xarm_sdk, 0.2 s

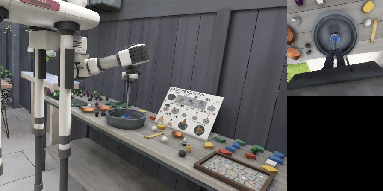R 621 -16 227, 1 0 -100, 9 -100 0, 10. Base. Camera -300 -1004 446, 73 67 -17, 69 -72 11
arm.set_servo_cartesian([621.3, -16.2, 226.8, -179.9, -0.4, 5.4])
arm.set_gripper_position(80)
base.move(0.0, 0.0, 0.0)

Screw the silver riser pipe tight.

arm.set_servo_cartesian([621.4, -16.3, 225.8, -179.5, 0.2, -21.6])
arm.set_gripper_position(0)
base.move(-0.1, 0.0, 0.0)
